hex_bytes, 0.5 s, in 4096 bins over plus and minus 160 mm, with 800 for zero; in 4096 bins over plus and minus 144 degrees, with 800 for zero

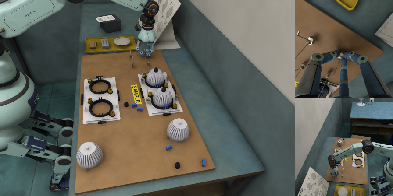R 21 604 992, -1 100 -1, 98 1 20, 7, tips 0 -19 147, 6 4 146, -7 4 146. Base. Camera 637, 3 69 73, 100 -4 0

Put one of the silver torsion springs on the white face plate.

7FE8006F5800800800FFF800800800800800800800800800800800800
